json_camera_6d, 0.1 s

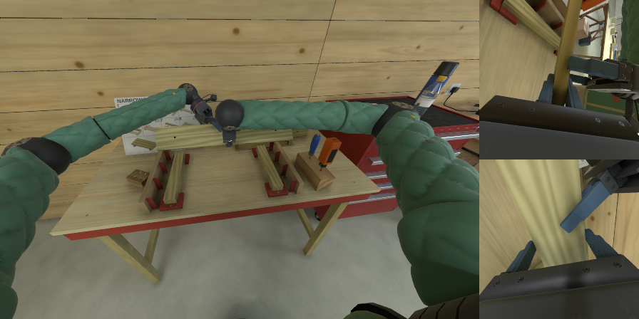R -52 -112 681, -11 10 99, -10 -99 9, 95. L -86 -131 696, 67 74 0, 11 -10 -99, 21. Base. Head -9 39. Camera 551, 0 -77 -64
{"right": {"position": [-0.052, -0.112, 0.681], "rotation": [-0.989, 0.085, -0.119, -0.096, -0.991, 0.089], "gripper": 0.095}, "left": {"position": [-0.086, -0.131, 0.696], "rotation": [0.732, -0.665, 0.145, 0.108, -0.097, -0.989], "gripper": 0.021}, "base": [0.000, 0.000, 0.000], "head": [-0.156, 0.681]}

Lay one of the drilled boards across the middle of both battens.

{"right": {"position": [-0.052, -0.112, 0.681], "rotation": [-0.989, 0.085, -0.119, -0.096, -0.992, 0.087], "gripper": 0.080}, "left": {"position": [-0.086, -0.130, 0.696], "rotation": [0.729, -0.670, 0.142, 0.102, -0.099, -0.990], "gripper": 0.046}, "base": [0.000, 0.000, 0.000], "head": [-0.156, 0.681]}
